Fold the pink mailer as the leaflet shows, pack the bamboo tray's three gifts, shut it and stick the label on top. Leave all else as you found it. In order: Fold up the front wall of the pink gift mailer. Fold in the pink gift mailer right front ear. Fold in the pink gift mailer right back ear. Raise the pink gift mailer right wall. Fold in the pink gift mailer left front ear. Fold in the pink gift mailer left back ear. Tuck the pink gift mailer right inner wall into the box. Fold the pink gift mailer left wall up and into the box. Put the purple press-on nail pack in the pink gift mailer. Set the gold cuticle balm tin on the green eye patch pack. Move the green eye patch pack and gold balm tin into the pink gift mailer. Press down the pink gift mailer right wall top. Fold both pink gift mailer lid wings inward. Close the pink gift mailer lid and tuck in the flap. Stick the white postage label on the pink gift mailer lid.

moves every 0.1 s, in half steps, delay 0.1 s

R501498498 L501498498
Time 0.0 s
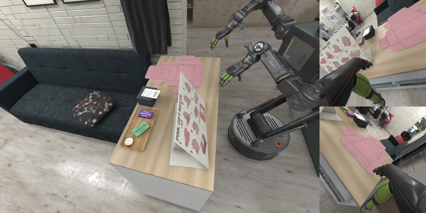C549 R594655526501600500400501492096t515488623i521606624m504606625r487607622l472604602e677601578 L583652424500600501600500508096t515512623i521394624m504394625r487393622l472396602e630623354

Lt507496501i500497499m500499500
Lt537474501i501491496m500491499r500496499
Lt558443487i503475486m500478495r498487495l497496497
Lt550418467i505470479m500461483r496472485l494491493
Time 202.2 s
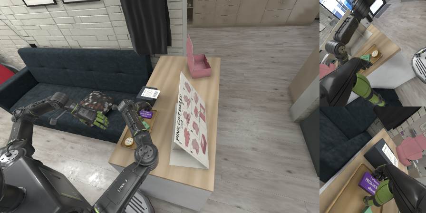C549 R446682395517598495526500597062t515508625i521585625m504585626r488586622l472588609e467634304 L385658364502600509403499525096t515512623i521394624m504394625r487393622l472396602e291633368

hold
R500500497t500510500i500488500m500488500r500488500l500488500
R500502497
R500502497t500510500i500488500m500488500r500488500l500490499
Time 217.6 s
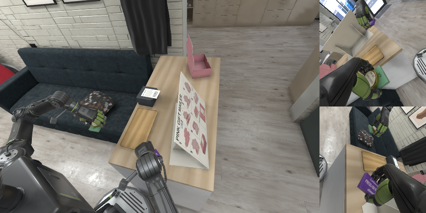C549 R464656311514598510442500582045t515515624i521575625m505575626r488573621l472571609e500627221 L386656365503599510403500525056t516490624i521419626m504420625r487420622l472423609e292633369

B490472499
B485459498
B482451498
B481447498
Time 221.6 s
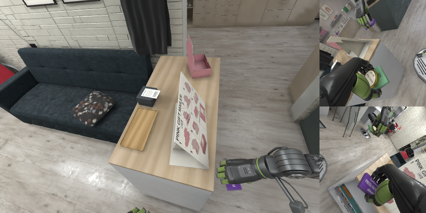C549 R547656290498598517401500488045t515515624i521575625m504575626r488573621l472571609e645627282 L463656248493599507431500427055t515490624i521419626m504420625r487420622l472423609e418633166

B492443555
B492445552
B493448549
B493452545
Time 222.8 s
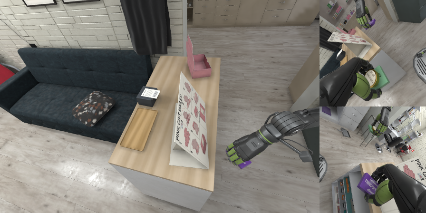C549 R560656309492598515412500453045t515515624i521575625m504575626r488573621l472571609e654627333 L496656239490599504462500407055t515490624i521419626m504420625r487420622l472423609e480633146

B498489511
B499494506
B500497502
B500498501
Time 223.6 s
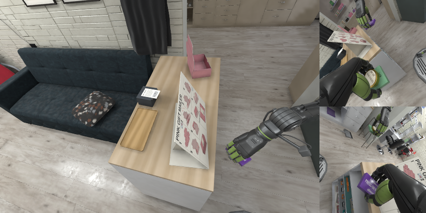C549 R561656311491598515414500450045t515515624i521575625m504575626r488573621l472571609e655627340 L500656239491599504466500406055t515490624i521419626m504420625r487420622l472423609e488633146

B501481507
B501477508
B501474509
B501471510
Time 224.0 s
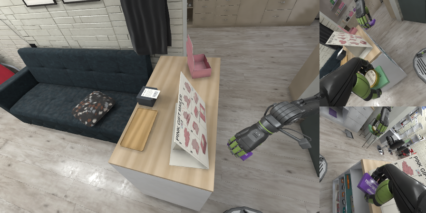C549 R565656318491598515415500448045t515515624i521575625m504575626r488573621l472571609e658627351 L506656244490599504468500405055t515490624i521419626m504420625r487420622l472423609e497633152

Lt501490500r500502500 B501468511
B501465512
B501462513
B501460514
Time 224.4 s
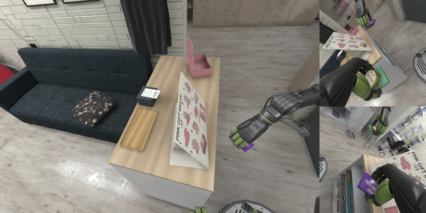C549 R570656327490598515416500445045t515515624i521575625m504575626r488573621l472571609e661627361 L513656251490599503471500404056t516490624i521419626m504420625r487420622l472423609e506633158

B501456516
B501454517
B502451517
B502449518
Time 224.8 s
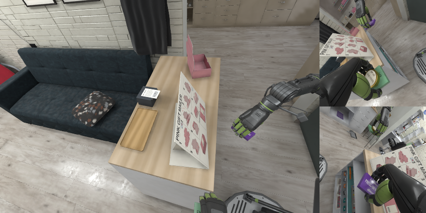C549 R577656342490598514420500441045t515515624i521575625m504575626r488573621l472571609e667627383 L524656264490599503476500403056t516490625i521419626m504420625r487421622l472423609e525633171

B502447518
B502444520
B502443520
B502441521
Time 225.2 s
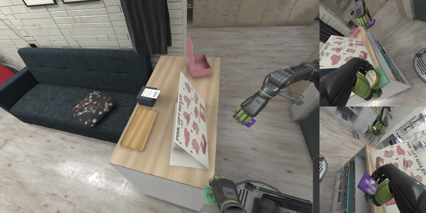C549 R584656360489598513423500436045t515515624i521575625m504575626r488573621l472571609e672627406 L536656278490599502482500402056t516490625i521419626m504420625r487421622l472423609e542633186

Lt499489499 B502438521
B502437522
B502436523
B503434523
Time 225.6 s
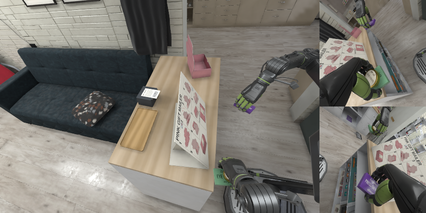C549 R590656378488598513427500432045t515515624i521575625m504575626r488573621l472571609e675627426 L547656293490599502488500401055t516490625i521419626m504420625r487421622l472423609e556633200

B503433523
B503433524
B503432524
B503431524
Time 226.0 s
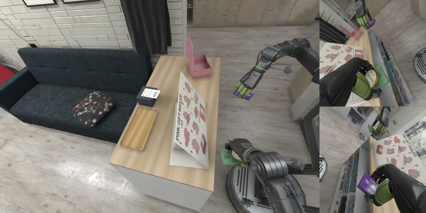C549 R597656403487598512433500426045t515515624i521575625m504575626r488573621l472571609e678627462 L561656315490599501496500400055t516490624i521419626m504420625r487420622l472423609e580633226

B503430525
B503430525
B502431524
B502430524
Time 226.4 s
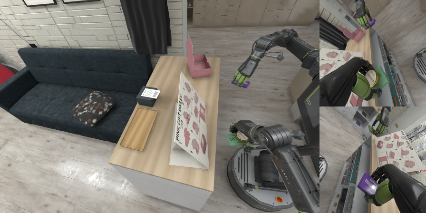C549 R601656424486598511438500422045t515515624i521575625m504575626r488573621l472571609e678627484 L571656334490599500503500400055t516490624i521419626m504420625r487420622l472423609e594633243

B503430525
B503430525
B503431524
B503432524
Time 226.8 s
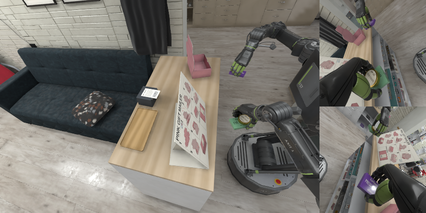C549 R604656448485598510444500417045t515515624i521575625m504575626r488573621l472571609e676627514 L581656356490599499510500401055t516490624i521419626m504420625r487420622l472423609e610633267

B503433524
B502433524
B502434523
B502435522
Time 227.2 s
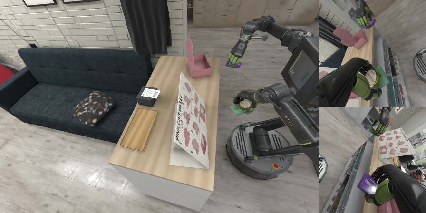C549 R605656474485598509451500413045t515515624i521575625m504575626r488573621l472571609e670627550 L589656381490599498518500402055t516490624i521419626m504420625r487420622l472423609e628633298

B503438522
B503439522
B502441521
B502442520
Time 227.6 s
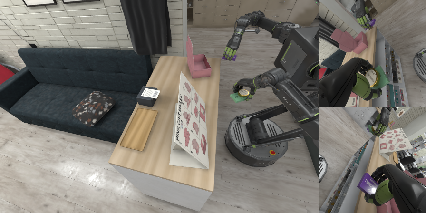C549 R604656496484598507457500410045t515515624i521575625m504575626r488573621l472571609e664627575 L595656402490599498525500403055t516490624i521419626m504420625r487420622l472423609e639633321

B502445519
B502446519
B501449518
B501452517
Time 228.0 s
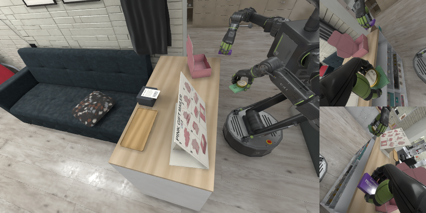C549 R602656513484598507462500408045t515515624i521575625m504575626r488573621l472571609e659627592 L598656418490599497530500405055t516490624i521419626m504420625r487420622l472423609e645633337

B502454516
B502456515
B501460514
B501462513
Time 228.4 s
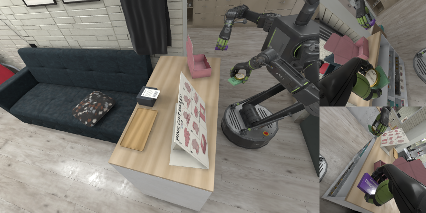C549 R600656529483598506467500406045t515515624i521575625m504575626r488573621l472571609e653627611 L600656434490599496535500406055t516490624i521419626m504420625r487420622l472423609e652633355

Lt498489499i500505499r501502499 B501465512
B501469511
B501472510
B501475509
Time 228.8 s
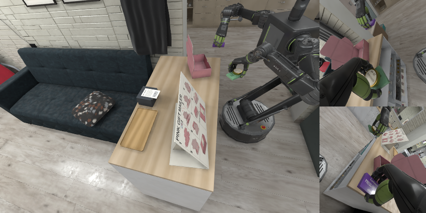C549 R597656542483598505471500404045t515515624i521575625m504575626r488573621l472571609e646627627 L602656448490599496539500408055t515490624i521420625m504420625r488420621l472423609e656633372

B500478508
B500481507
B500484506
Lt500489500i500504500m501503500r500501500 B500488504
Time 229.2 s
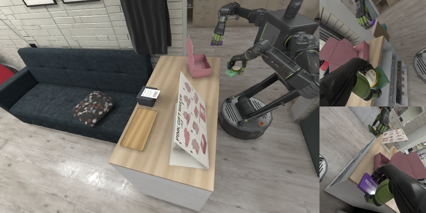C549 R596656549483598505473500404045t515515624i521575625m504575626r488573621l472571609e643627634 L602656454491599496541500409055t515490624i521420625m504420625r488420621l472423609e658633378

B500491503
B501494502
hold
hold
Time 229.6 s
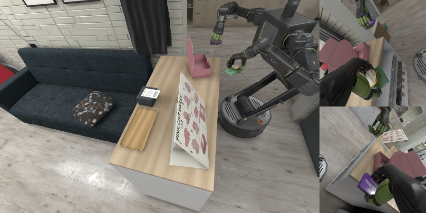C549 R595656552483598504474500404045t515515624i521575625m504575626r488573621l472571609e642627637 L602656458491599496542500409056t515489625i521419625m504419626r488420621l472423609e659633382

Lt501490499m500505499
hold
Ri500496500m499495498
hold
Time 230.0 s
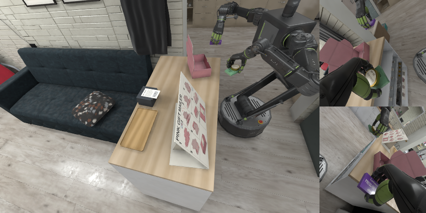C549 R595656552483598505474500404045t515515624i521575625m504575626r488573621l472571609e642627637 L602656457491599496542500409056t516489625i521419625m504419626r488420621l472423609e659633382

hold
hold
R470500471500492500500
R436500445500486500500
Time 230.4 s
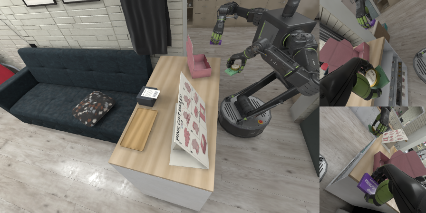C549 R594656551483598504474500403045t515515624i521576626m503575625r488573621l472571609e638627635 L602656457491599496542500409056t516489625i521419625m504419626r488420621l472423609e659633382

R423502433500484500500
R424502435500482500500
R429502436502482501500
R429502436500484503500
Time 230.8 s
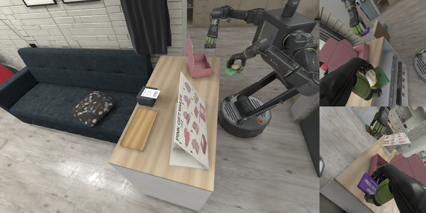C549 R579657538484599502486500401045t515515624i521576626m503575625r488573621l472571609e623629624 L602656457491599496542500409056t516489625i521419625m504419626r488420621l472423609e659633382

R427500437500484503500e439496426
R427500437499484502500
R426500436499484502500
R432502441499484502500
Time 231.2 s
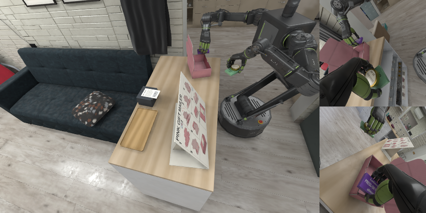C549 R563657524483599500498500400045t515515624i521576626m503575625r488573621l472571609e609629607 L602656457491599496542500409056t516489625i521419625m504419626r488420621l472423609e659633382

R461500466500490503500
R489496491
hold
hold
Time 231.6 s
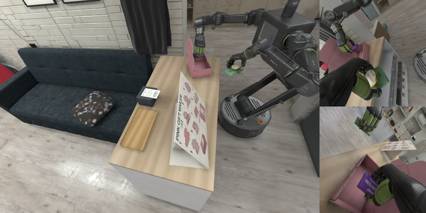C549 R553658515483598499506501400045t515515624i521576626m503575625r488573621l472571609e603629595 L602656457491599496542500409056t516489625i521419625m504419626r488420621l472423609e659633382

hold
Rt499510499m501496499
R502500501
R502500501
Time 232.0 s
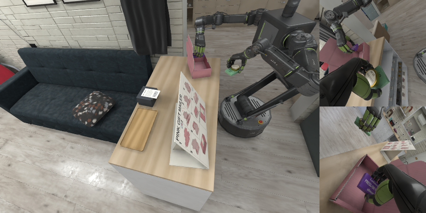C549 R553658515482598499506500400045t515515624i521576626m504575625r488573621l472571609e603629595 L602656457491599496542500409056t516489625i521419625m504419626r488420621l472423609e659633382

hold
hold
R497528503500498500500
R495558503500496500500
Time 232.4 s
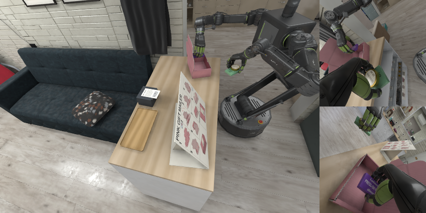C549 R553659515482598499506500400045t515515624i521576626m504575625r488574621l472571609e603629595 L602656457491599496542500409056t516489625i521419625m504419626r488420621l472423609e659633382

R497572503
R502570501e508530507
R503564503
R503556503
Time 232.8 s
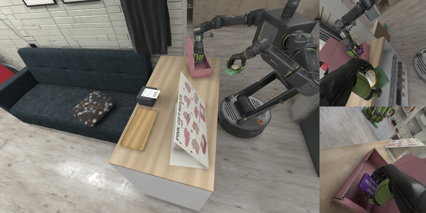C549 R552674515482598499508500400045t515515624i521576626m504575625r488574621l472571609e604636596 L602656457491599496542500409056t516489625i521419625m504419626r488420621l472423609e659633382

R503544503
R502526501
R502512501
hold
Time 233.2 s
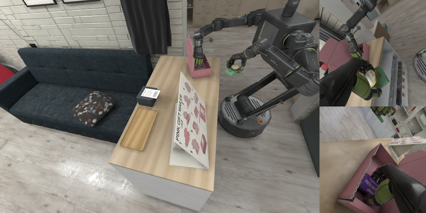C549 R552682515482598498508500400045t515515624i521575625m504575625r488574621l472571609e605641596 L602656457491599496542500409056t516489625i521419625m504419626r488420621l472423609e659633382

Lt501490500r499501500
hold
R502506504501500498500t500507499i500497499m500497499
R503502503t500502500i500499500m500499500
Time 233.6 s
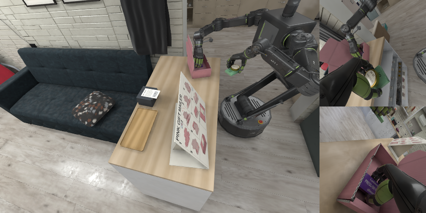C549 R552682515482598498507499400045t515515624i521575625m504575625r488574621l472571609e605641596 L602656457491599496542500409056t517489625i521419625m504419626r487420621l472423609e659633382

R503500503t500499500i500501500m500501500r500501500l500501500
Rt500497500i500503500m500503500r500503500l500504500
Rt500495500i500505500m500505500r500506500l500506500
Rt500494500i500509500m500508500r500509500l500514500
R502494501t500497500i501510500
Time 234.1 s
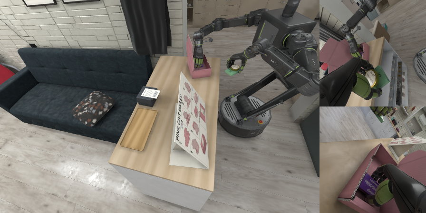C549 R552682515483598498507500400051t515511624i520577625m504578625r488577621l472575609e605641596 L602656457491599496542500409055t517489625i521419625m504419626r487420621l472423609e659633382

R502474501i501510500r500505501
R503446500t500501500i500503500 L498498506
R503422503i500498500 L476498524500506500500
R505412507 L452498543500512500500t499490499
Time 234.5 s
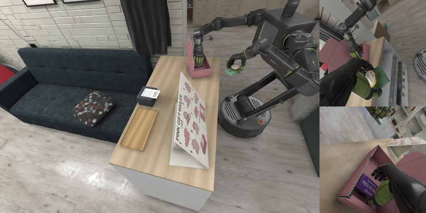C549 R552677515483598499507500400062t514508624i521588625m504584625r488585622l472586609e604639596 L602656457491599496542500409055t517489625i521419625m504419626r487421621l472423609e659633382

R502412523e499454510 L440500554500514500500
R503424542 L440500554499512502500
R505444565 L443498554499512502500
R507466583 L443498554499512502500
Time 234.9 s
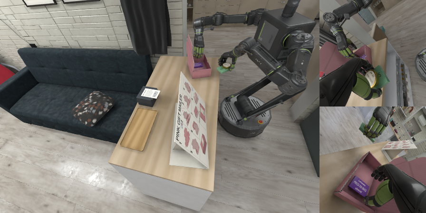C549 R552659520483598499507500400060t514509624i521585625m504584625r488585622l472587609e604630598 L589657467491600497533500406055t516489625i521419625m504419626r487421621l472423609e642636391

R505478592 L443500554502514501500
R505484586 L441500552502514501500
R504492551 L441500550499512502500
R503496515 L441498550499512502500
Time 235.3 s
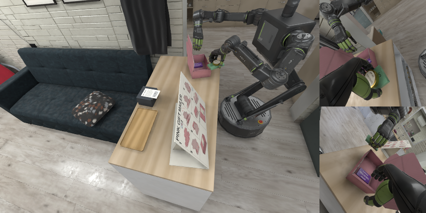C549 R553653540482598498507500400060t514509624i521585625m504584625r488585622l472587609e611629610 L574657480491600498522500402055t516489625i521419625m504419626r487421621l472423609e625637407

L441500550502514501500
R503498497 L443500551502514501500
L443498551500514503500
L448498548500512503500
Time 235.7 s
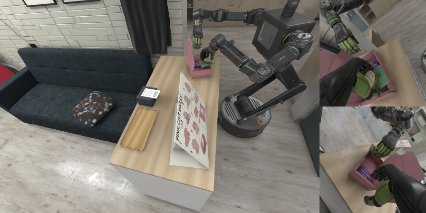C549 R553653540483598499508500400060t514509624i521585625m504584625r488585622l472587609e611629610 L562658490490600499513500401055t516489625i521419625m504419626r487421621l472423609e617636418

L469498529
L491498508500502500500
hold
hold
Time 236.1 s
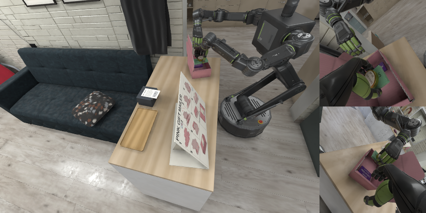C549 R553653541483598499508500400060t514509624i521585625m504584625r488585622l472587609e611629610 L554658497490600499507500400055t516489625i521419625m504419626r487421621l472423609e612635429

hold
hold
hold
R503498497
L504496498t498490499r501501500
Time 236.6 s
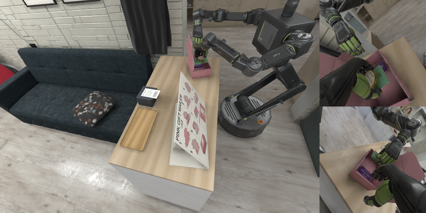C549 R553653541483598499507500400060t514509624i521585625m504584625r488585622l472587609e611629610 L554658497490600499507500400055t516489625i521419625m504419626r487421621l472423609e612635428

hold
hold
hold
L497524495502502501500e503510497
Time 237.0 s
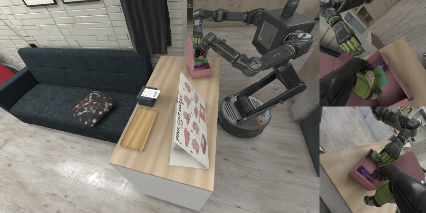C549 R553653540483598499508500400060t514509624i521585625m504584625r488585622l472587609e611629610 L555658497490600499507500400056t515490625i521419625m504419626r488420621l472423609e612635428

L495552490502504501500e504522495
L497564492
L501562496t501490499
L503558497
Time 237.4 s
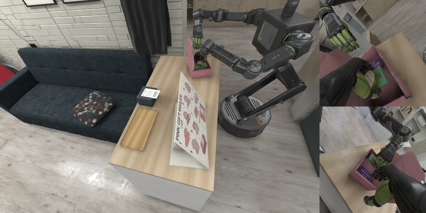C549 R553653540483599499508500400060t514509624i521585625m504584625r488585622l472587609e611629610 L553669496490599500506500400056t515490625i521419625m504419626r488420621l472423609e613639427

L503550500
L503540500
L503526500
L503512500
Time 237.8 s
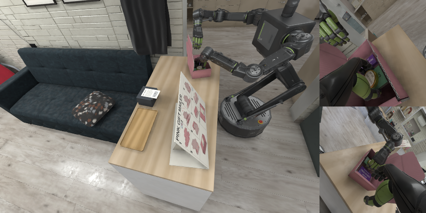C549 R553653540483598499508500400060t514509624i521585625m504584625r488585622l472587609e611629610 L553681495490599500506500400056t516490624i521419625m504420626r488420621l472423609e615646427

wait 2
L503498497
hold
L501500498
L501504498
